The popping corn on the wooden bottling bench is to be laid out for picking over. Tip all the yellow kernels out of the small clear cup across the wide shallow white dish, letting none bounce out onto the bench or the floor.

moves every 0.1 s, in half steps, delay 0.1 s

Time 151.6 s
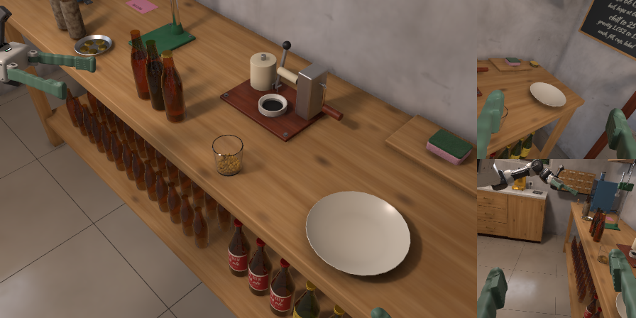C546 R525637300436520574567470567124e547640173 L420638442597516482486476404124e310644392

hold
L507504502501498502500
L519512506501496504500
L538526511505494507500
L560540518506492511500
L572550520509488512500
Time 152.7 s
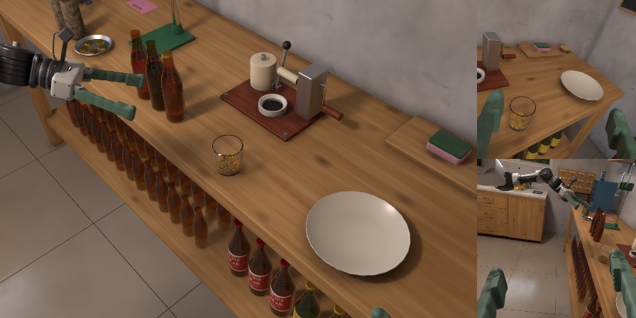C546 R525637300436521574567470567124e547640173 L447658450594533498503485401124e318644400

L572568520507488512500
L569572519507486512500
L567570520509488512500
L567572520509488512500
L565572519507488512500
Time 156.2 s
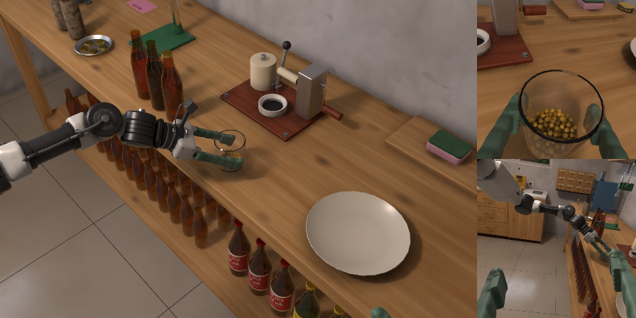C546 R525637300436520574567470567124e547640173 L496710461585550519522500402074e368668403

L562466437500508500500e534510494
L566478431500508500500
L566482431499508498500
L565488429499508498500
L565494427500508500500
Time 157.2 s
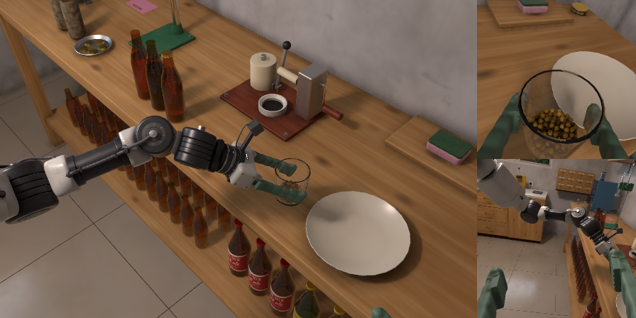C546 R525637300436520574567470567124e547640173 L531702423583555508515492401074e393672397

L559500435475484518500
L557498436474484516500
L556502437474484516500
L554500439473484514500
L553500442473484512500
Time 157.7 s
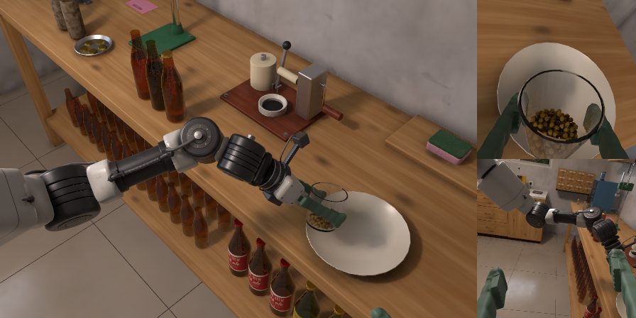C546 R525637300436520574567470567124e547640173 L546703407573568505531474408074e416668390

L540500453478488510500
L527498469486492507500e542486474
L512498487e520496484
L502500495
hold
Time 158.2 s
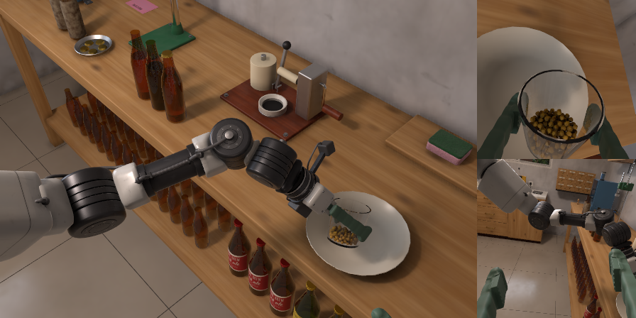C546 R525637300436520574567470567124e547640173 L556703396567574500542462418074e431663382

hold
hold
hold
hold
L500502500494496502500
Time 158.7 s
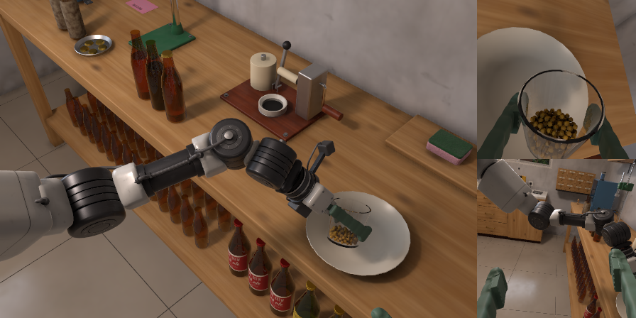C546 R525637300436520574567470567124e547640173 L556703396567574500542462417074e431663382

L502504499489490504500
L507506495481486507500
L509510495475482507500
L509512497473478508500
L509512497473478508500
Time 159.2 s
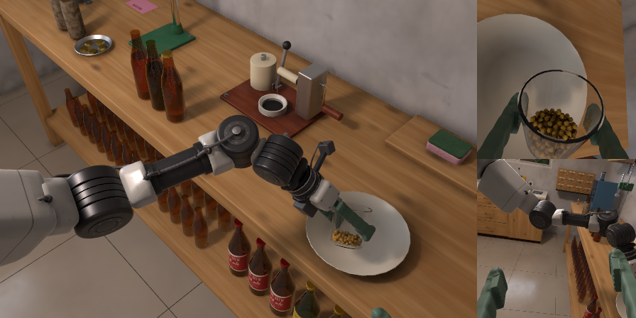C546 R525637300436520574567470567124e547640173 L557705396564577496553452431074e435660380

L510508498474478505500
L508510499472478504500
L508510499471478502500
L511506500473478502500
L510508503472478500500
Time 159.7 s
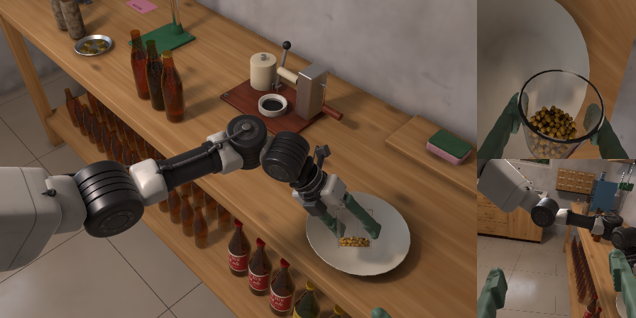C546 R525637300436520574567470567124e547640173 L560708395562578489567440455074e440655378

L510506503471478498500
L508506505471478498500
L511504507473478497500
L509506507473478495500
L507504508473478495500
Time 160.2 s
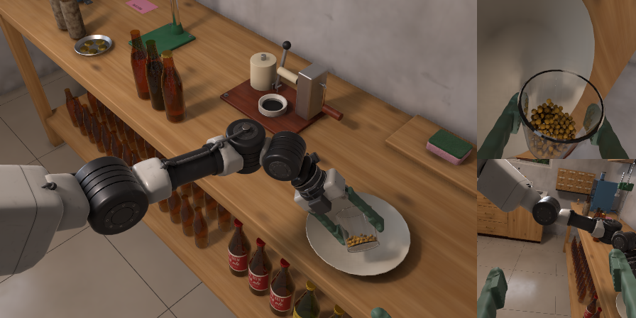C546 R525637300436520574567470567124e547640173 L563710396567572481572431491074e443652377

L505504509472480493500
L506500511473480491500
L504500511476480492500
L504498511478482493500
L503494509480484492500
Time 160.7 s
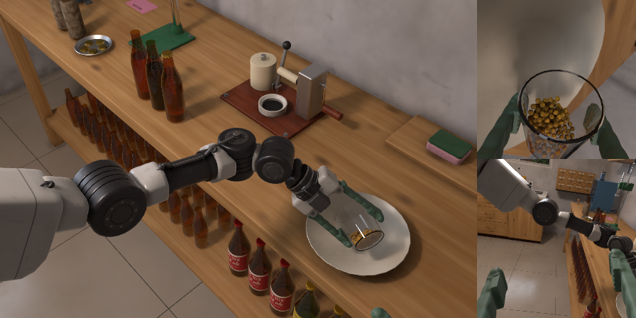C546 R525637300436520574567470567124e547640173 L564711399575562478566428523074e441654377

L503494508482484492500
L504492505484486491500
L506488500484486491500
L512488491484486491500
L518488485486488490500
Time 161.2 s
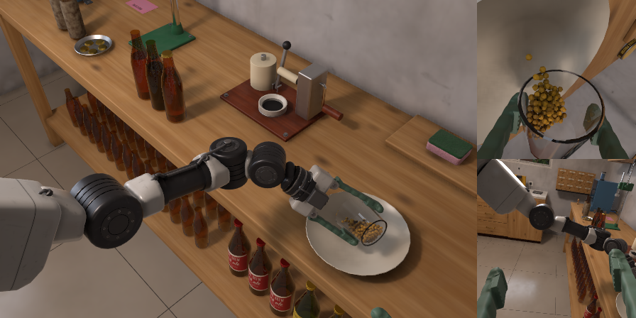C546 R525637300436520574567470567124e547640173 L566709400583552479555429544074e439660375

L520488484488488490500
L518488485486488490500
L517488483486488490500
L516486486488486490500
L515486482488486490500
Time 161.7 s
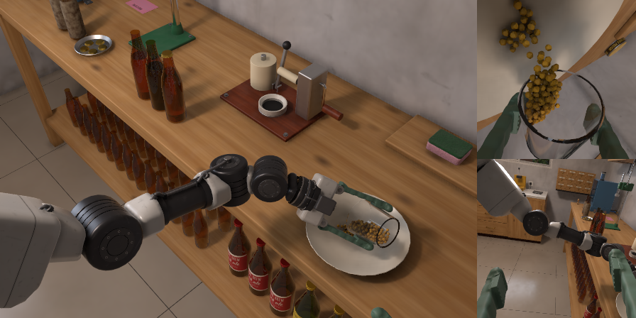C546 R525637300436520574567470567124e547640173 L571706397589542482544431558074e439665368

L517484483488488490500e495518476
L517484483488488490500e494514483
L515484484488488490500e495518476
L513482484487488488500e494518472
L509484490489488487500e491520476
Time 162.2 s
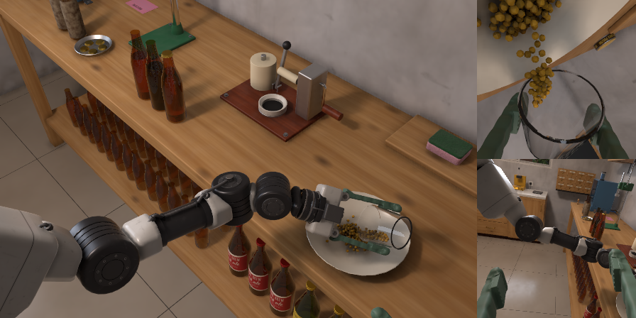C546 R525637300436520574567470567124e547640173 L575701391595531490528436572074e438671360

L503482497489488487500e491520476
L499484503490488489500e488520479
L498484505492490490500e488514490
L497488503495494493500e490510495
L499494503497496497500
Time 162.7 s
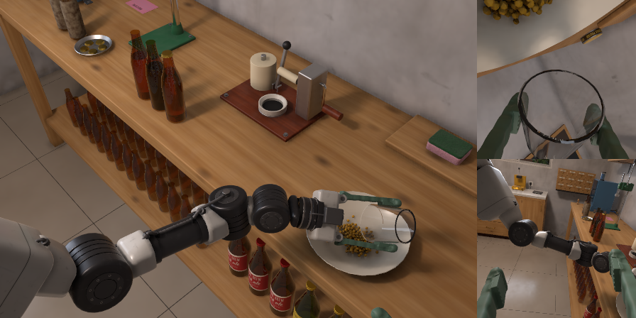C546 R525637300436520574567470567124e547640173 L576697391598520497514441579074e435675355

L500500500
hold
hold
L499500498503506503500
L499500498507510508500
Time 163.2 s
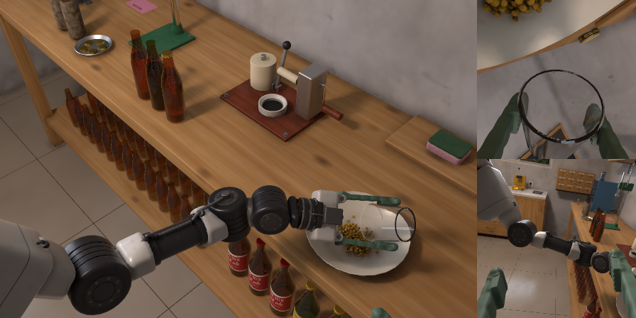C546 R525637300436520574567470567124e547640173 L576697391598520498514442580074e435676354

L500500500514514514500
L499504498520520520500
L497502499523522521500
L497502499522524520500
L496502501522524520500
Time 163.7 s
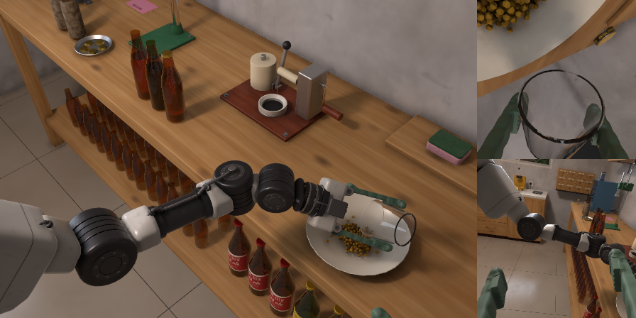C546 R525637300436520574567470567124e547640173 L576697391592536487536433565074e437670364

L491502505524522519500
L486502507525522516500
L481502513525522516500
L477500519527522516500
L472502523528520513500
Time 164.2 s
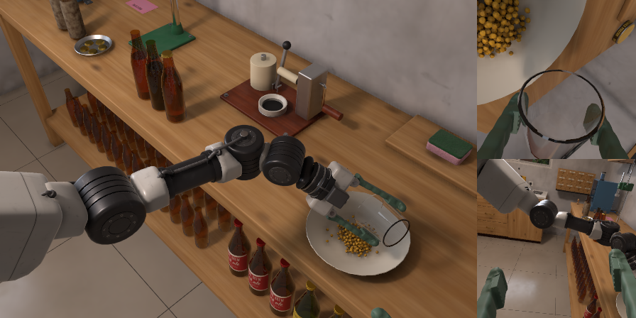C546 R525637300436520574567470567124e547640173 L572698393581555479558428538074e441656375

L465502528528520513500
L461500532528520513500
L456500537529520510500
L453502541529520509500
L450500544531520508500
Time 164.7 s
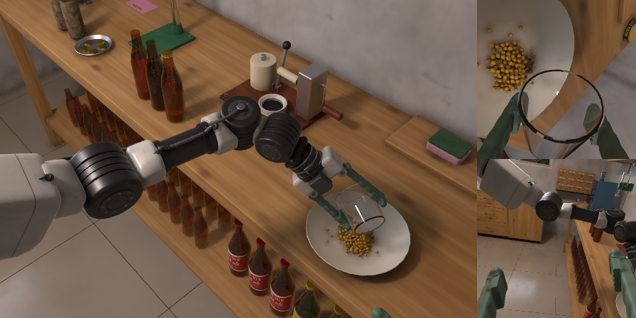C546 R525637300436520574567470567124e547640173 L562699402571569482570429506074e440650383

L447500547531520508500
L443502549531520508500
L442500551532518505500e463514527
L438500553531518503500e457522527
L437500555531520503500e452518531
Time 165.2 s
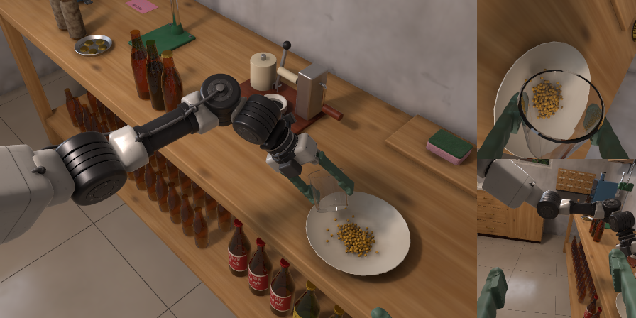C546 R525637300436520574567470567124e547640173 L546699416564577492572437472074e431651392

L436500558532520501500e448516532
L438500557532518499500
L438498557532518499500
L435500556532518499500
L438498557531518497500
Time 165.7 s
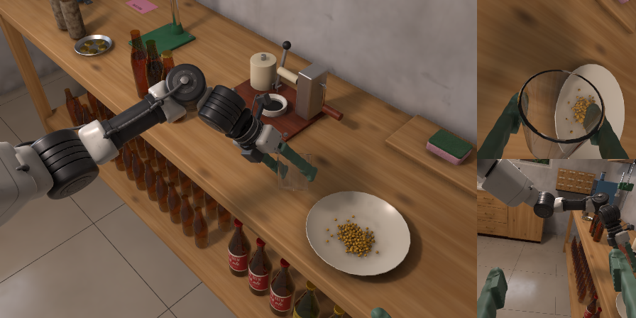C546 R525637300436520574567470567124e547640173 L529699432563577505565451441074e415656400

L439500554530518495500
L441502554530520493500
L443506553531520493500e421520512
L446508550531518491500e422522508
L449510547531518491500e421518506
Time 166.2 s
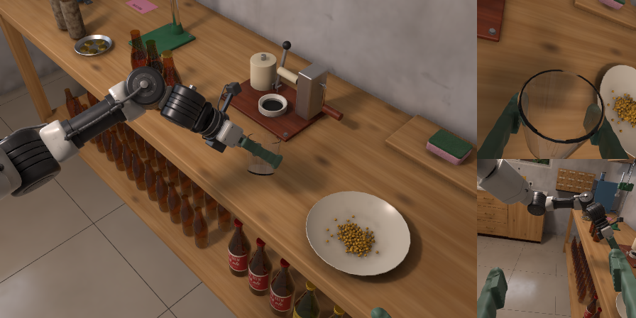C546 R525637300436520574567470567124e547640173 L512700446569571516550470419074e394661406

L451510546530520489500e424514502
L454514543529520487500
L455520540529518487500
L455526540527518488500
L460536536523516487500
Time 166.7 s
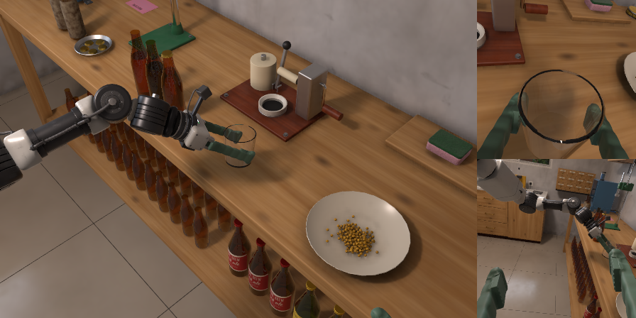C546 R525637300436520574567470567124e547640173 L499704458579557520531491405074e374665406

L466548530519512489500
L481552518512508493500
L494546507
L500532500
L501518497
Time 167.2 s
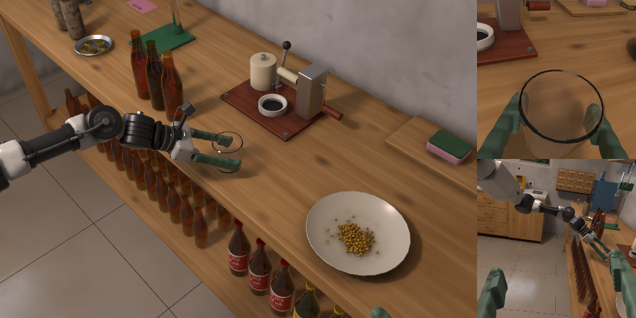C546 R525637300436520574567470567124e547640173 L493716464585550520522500403074e367667404

L499508498
hold
hold
L500500500500500500518
hold
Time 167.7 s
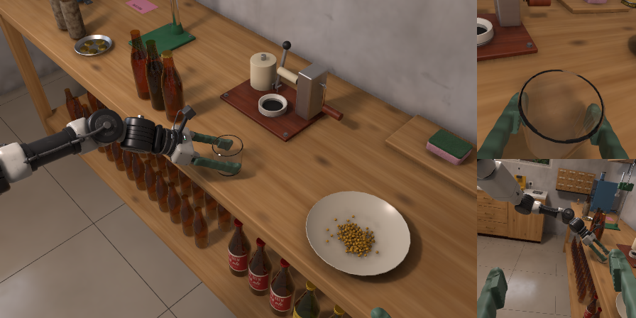C546 R525637300436520574567470567124e547640173 L493718464585550520523500403074e368668404

hold
hold
hold
hold
L500498500500500500514
